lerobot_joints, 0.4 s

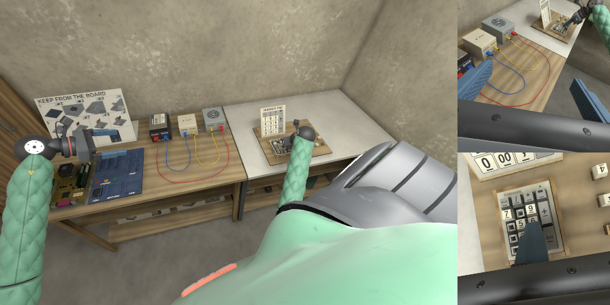R joints 3 0 55 110 15 -83 149, 503 -712 66, 50 -20 -84, -38 -92 0, 0. L joints 29 21 -25 106 -94 77 -49, 732 1 337, -1 -91 -42, -100 2 -1, 110. Torso joints 945. Base. Camera 123 -47 839, 51 -38 -77, -59 -81 0
{"right_j1.pos": 2.9, "right_j2.pos": 0.4, "right_j3.pos": 54.5, "right_j4.pos": 109.5, "right_j5.pos": 15.2, "right_j6.pos": -83.4, "right_j7.pos": 149.4, "right_grip.pos": 0, "left_j1.pos": 28.6, "left_j2.pos": 21.3, "left_j3.pos": -25.5, "left_j4.pos": 105.5, "left_j5.pos": -94.1, "left_j6.pos": 77.0, "left_j7.pos": -48.6, "left_grip.pos": 100, "t1.pos": 944.9, "forward.pos": 0.0, "left.pos": 0.0, "turn_left.pos": 0.0}

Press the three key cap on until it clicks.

{"right_j1.pos": 2.8, "right_j2.pos": 0.1, "right_j3.pos": 54.6, "right_j4.pos": 108.7, "right_j5.pos": 15.2, "right_j6.pos": -82.3, "right_j7.pos": 149.0, "right_grip.pos": 0, "left_j1.pos": 28.6, "left_j2.pos": 21.2, "left_j3.pos": -25.5, "left_j4.pos": 105.5, "left_j5.pos": -94.1, "left_j6.pos": 77.0, "left_j7.pos": -48.6, "left_grip.pos": 100, "t1.pos": 944.9, "forward.pos": 0.0, "left.pos": 0.0, "turn_left.pos": 0.0}
